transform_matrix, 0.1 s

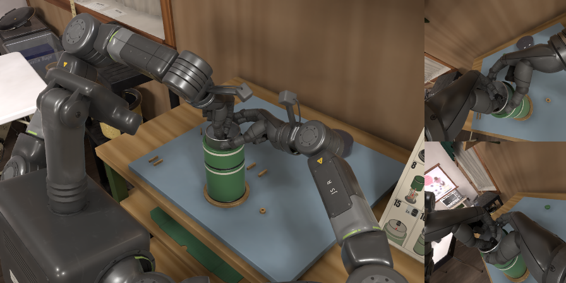R 446 -9 197, -58 72 -38, 78 62 0, 71, tips 16 5 124, 23 91 125, 6 90 125, -10 43 56, -22 42 51. L 436 0 194, 0 0 -100, -91 -41 0, 2, tips 15 -36 124, 15 -62 125, 7 -45 69, -10 -41 62, -21 -41 56. Base. Camera -84 -587 745, 52 62 -59, 74 -67 -6
right matrix: -0.235 0.781 -0.578 0.446 0.299 0.624 0.722 -0.009 0.925 -0.003 -0.380 0.197; gripper: 0.071; thumb: 0.016 0.005 0.124; index: 0.023 0.091 0.125; middle: 0.006 0.090 0.125; ring: -0.010 0.043 0.056; little: -0.022 0.042 0.051
left matrix: 0.405 -0.914 0.002 0.436 -0.914 -0.405 0.003 0.000 -0.002 -0.003 -1.000 0.194; gripper: 0.002; thumb: 0.015 -0.036 0.124; index: 0.015 -0.062 0.125; middle: 0.007 -0.045 0.069; ring: -0.010 -0.041 0.062; little: -0.021 -0.041 0.056
base: 0.000 0.000 0.000

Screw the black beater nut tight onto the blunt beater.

right matrix: -0.232 0.782 -0.579 0.446 0.300 0.624 0.722 -0.009 0.925 -0.006 -0.379 0.197; gripper: 0.056; thumb: 0.017 0.024 0.123; index: 0.022 0.081 0.126; middle: 0.006 0.082 0.124
left matrix: 0.405 -0.914 0.001 0.436 -0.914 -0.405 0.004 0.000 -0.003 -0.003 -1.000 0.194; gripper: 0.000; thumb: 0.012 -0.048 0.121; index: 0.019 -0.049 0.121; little: -0.022 -0.041 0.056
